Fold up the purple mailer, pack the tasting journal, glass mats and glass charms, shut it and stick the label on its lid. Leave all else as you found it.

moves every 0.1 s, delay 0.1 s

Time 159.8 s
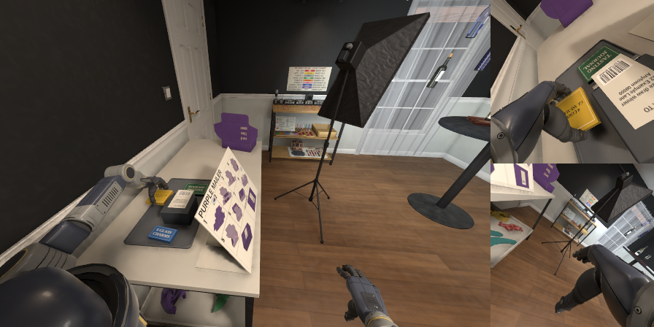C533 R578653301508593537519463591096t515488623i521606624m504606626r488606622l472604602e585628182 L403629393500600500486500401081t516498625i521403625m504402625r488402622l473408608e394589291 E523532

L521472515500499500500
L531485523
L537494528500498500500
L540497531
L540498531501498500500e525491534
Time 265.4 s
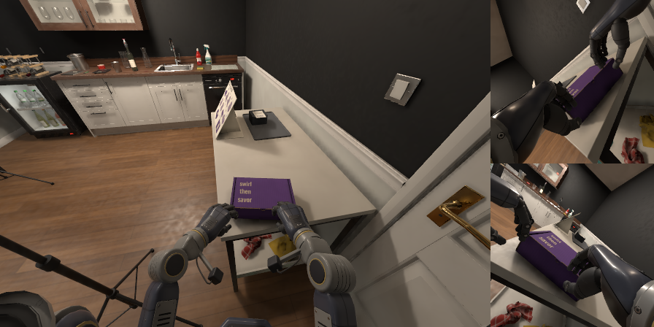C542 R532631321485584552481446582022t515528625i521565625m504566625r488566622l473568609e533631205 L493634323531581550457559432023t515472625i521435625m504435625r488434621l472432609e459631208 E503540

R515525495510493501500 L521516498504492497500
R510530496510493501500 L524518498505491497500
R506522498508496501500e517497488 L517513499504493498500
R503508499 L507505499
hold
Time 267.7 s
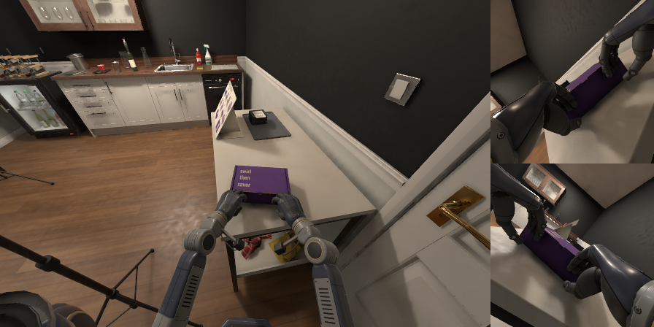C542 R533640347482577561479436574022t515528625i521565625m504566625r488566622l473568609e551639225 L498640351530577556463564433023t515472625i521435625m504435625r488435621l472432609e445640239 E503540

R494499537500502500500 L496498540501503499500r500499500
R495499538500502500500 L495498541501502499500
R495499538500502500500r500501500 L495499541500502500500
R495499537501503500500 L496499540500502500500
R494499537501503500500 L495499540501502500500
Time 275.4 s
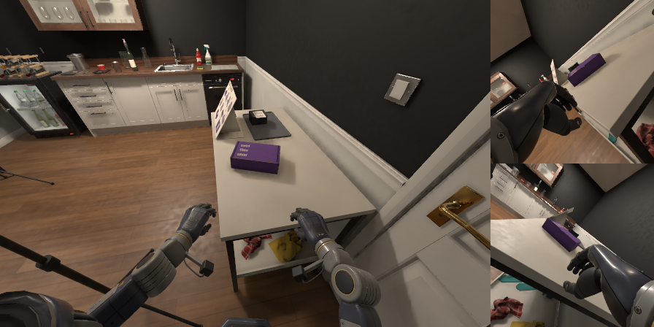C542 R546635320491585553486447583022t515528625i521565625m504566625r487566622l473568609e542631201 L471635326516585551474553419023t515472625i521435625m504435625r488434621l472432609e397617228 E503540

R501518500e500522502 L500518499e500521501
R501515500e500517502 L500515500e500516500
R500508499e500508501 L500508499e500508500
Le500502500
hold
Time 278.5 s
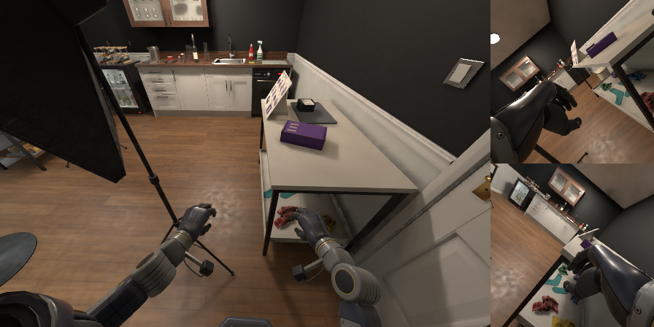C542 R546634320491585552486447584022t515528625i521565625m504566625r487566622l473568609e542631202 L471634326516585551474553419023t515472625i521435625m504435625r488434621l472432609e396617228 E503540

B499553501
B499557501
B499560502
B498563502
B498566502
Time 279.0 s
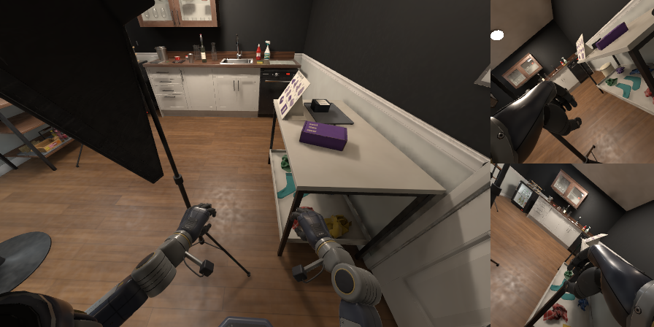C542 R546634320491585552486447584022t515528625i521565625m504566625r487566622l473568609e542631202 L471634325516585551474553419023t515472625i521435625m504435625r488434621l472432609e397617228 E503540

B499568501
B499569501
B498571502
B498572502
B499573502
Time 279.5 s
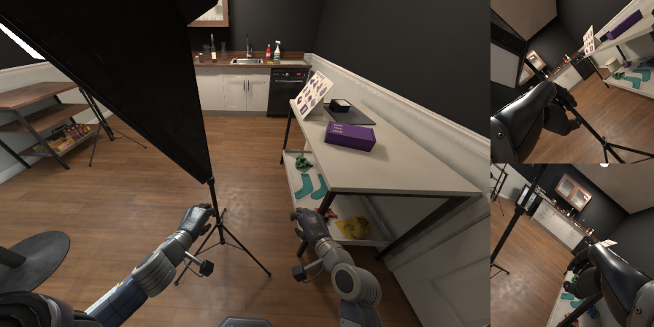C542 R546634320491585552486447584022t515528625i521565625m504566625r487566622l473568609e538631202 L471634325516585551474553419023t515472625i521435625m504435625r488434621l472432609e393617228 E503540

B499573502
B498573502
B498572502
B498570502
B498569502
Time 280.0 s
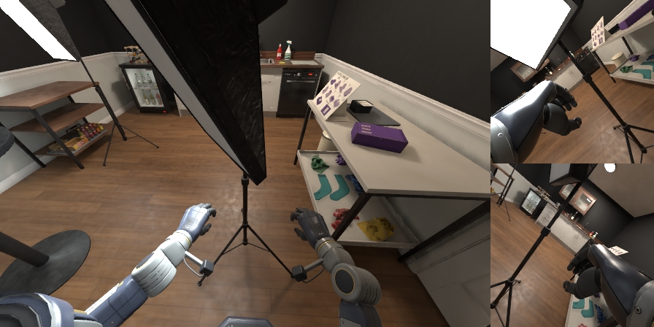C542 R546634320491585552486447584022t515528625i521565625m504566625r487566622l473568609e539631202 L471634326516585551474553419023t515472625i521435625m504435625r488434621l472432609e393617228 E503540

B499567501
B499565501
B499562501
B499559502
B499555502
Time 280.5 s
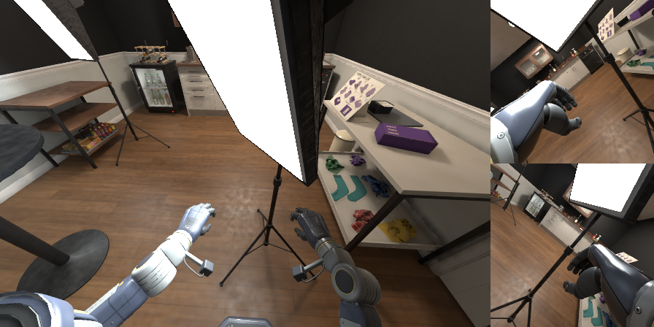C542 R546634320491585552486447584022t515528625i521565625m504566625r487566622l473568609e543631202 L472634326516585551474553419023t515472625i521435625m504435625r488434621l472432609e397617228 E503540

B498551501
B499547501
B499543501
B499538501
B499534501
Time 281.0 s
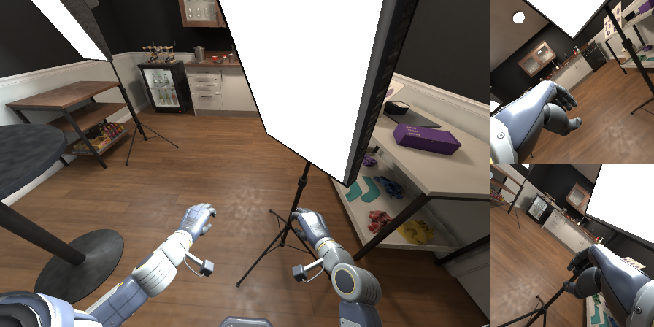C542 R546634320491585552486447584022t515528625i521565625m504566625r487566622l473568609e543631202 L472634325516585551474553419023t515472625i521435625m504435625r488434621l472432609e398617228 E503540

B500529501
B500523501
B500517500
B499512500
B499507500
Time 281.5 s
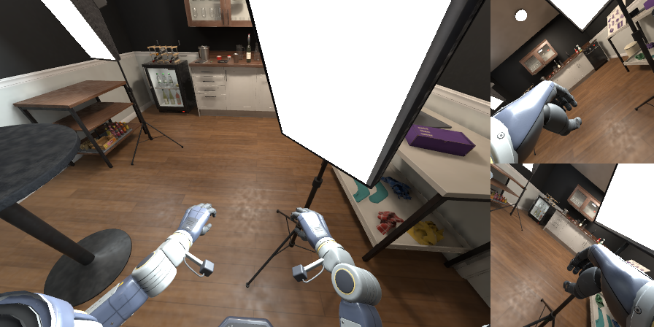C542 R547634320491585552486447584022t515528625i521565625m504566625r487566622l473568609e543631201 L472634326516585551474553419023t515472625i521435625m504435625r488434621l472432609e397617228 E503540

hold
hold
hold
B500501499
B500504495
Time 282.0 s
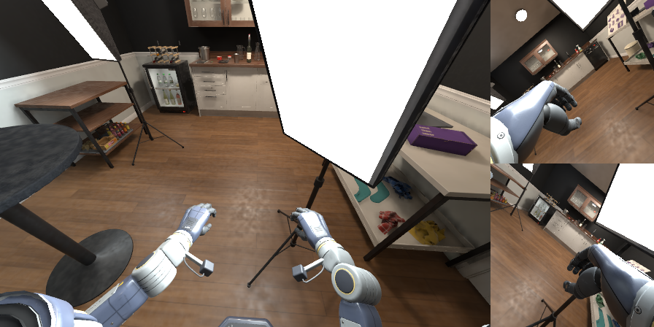C542 R546634320491585552486447584022t515528625i521565625m504566625r487566622l473568609e542631202 L471634326516585551474553419023t515472625i521435625m504435625r488434621l472432609e397617228 E503540

B500508488
B501513481
B501518475
B501522468
B502526462
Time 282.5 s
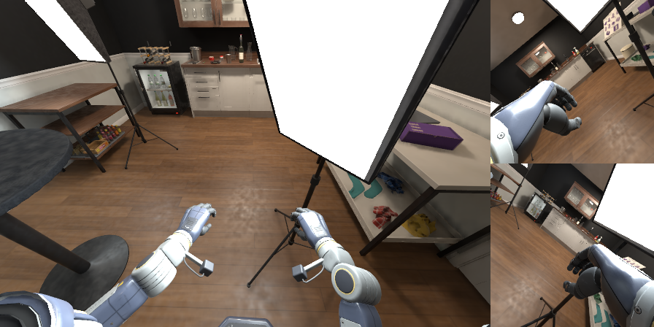C542 R546634320491585552486447584022t515528625i521565625m504566625r487566622l473568609e540631201 L471634326516585551474553419023t515472625i521435625m504435625r488434621l472432609e395617229 E503540

B503530456
B503534451
B503538446
B503541441
B504544436
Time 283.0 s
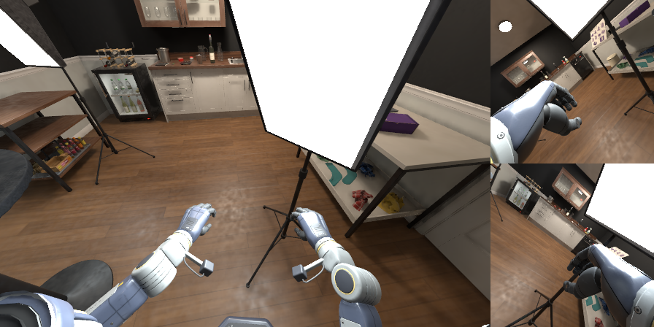C542 R546634320491585552486447584022t515528625i521565625m504566625r487566622l473568609e539631201 L471634326516585551474553419023t515472625i521435625m504435625r488434621l472432609e395617231 E503540

B504547431
B505550428
B506552425
B506554422
B506555419
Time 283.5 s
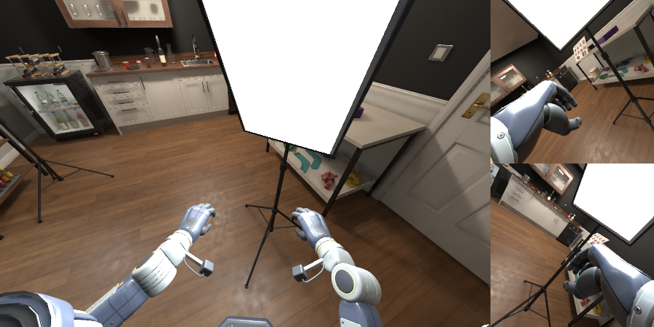C542 R546634320491585552486447584022t515528625i521565625m504566625r487566622l473568609e539631201 L471634326516585551474553420023t515472625i521435625m504435625r488434621l472432609e394617232 E503540

B506556418
B506557417
B506558416
B507558416
B507557417
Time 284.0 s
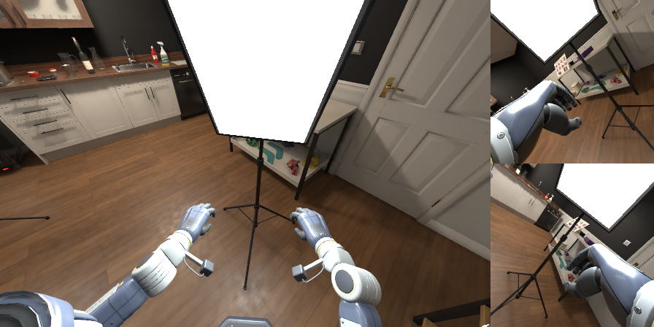C542 R546634320491585552486447584022t515528625i521565625m504566625r487566622l473568609e539631201 L471634326516585551474553419023t515472625i521435625m504435625r488434621l472432609e394617232 E503540

B506557417
B506556418
B506554421
B505552424
B505551426
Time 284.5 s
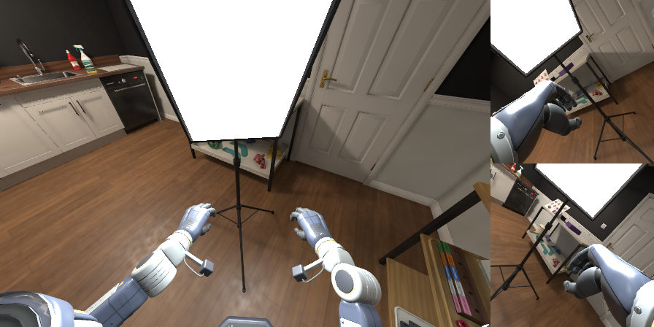C542 R546634320491585552486447584022t515528625i521565625m504566625r487566622l473568609e539631201 L472634326516585551474553419023t515472625i521435625m504435625r488434621l472432609e395617231 E503540

B505549430
B504546434
B504542438
B504539443
B503536448
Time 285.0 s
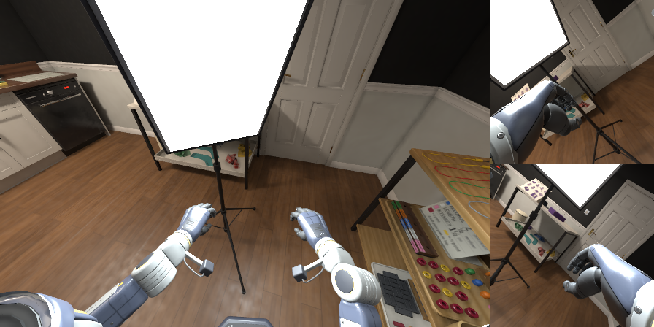C542 R546634320491585552486447584022t515528625i521565625m504566625r487566622l473568609e543631202 L472634326516585551474553419023t515472625i521435625m504435625r488434621l472432609e397617228 E503540

B502532453
B502528459
B502524466
B501519472
B501515478
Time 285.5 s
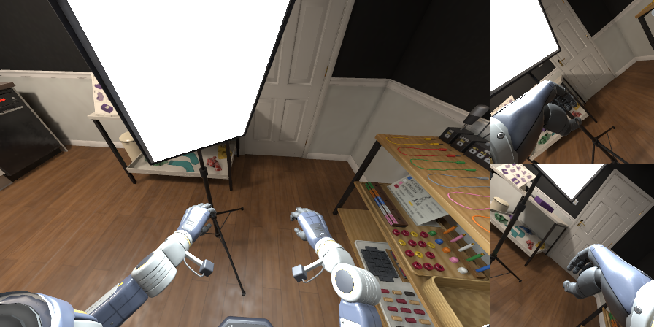C542 R546634320491585552486447584022t515528625i521565625m504566625r487566622l473568609e542631201 L472634326516585551474553419023t515472625i521435625m504435625r488434621l472432609e397617229 E503540

B500511484
B500506491
B500503497
B500505500
B500510501
